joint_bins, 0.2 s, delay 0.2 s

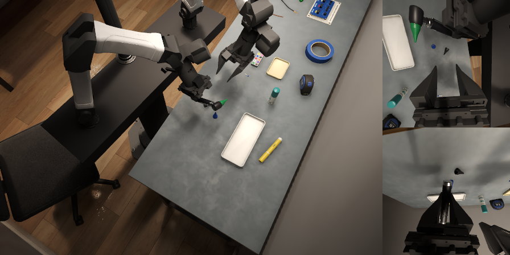R joints 53 17 103 38 114 53, 334 2 903, 52 2 -85, 7 100 7, 19. L joints 15 20 91 73 66 108, 379 101 966, -16 -38 -91, -98 -3 18, 45. Camera 659 -382 1743, -29 30 -91, 78 62 -4

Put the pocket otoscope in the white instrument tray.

108 142 109 131 112 154 30 116 114 136 130 134 119 152
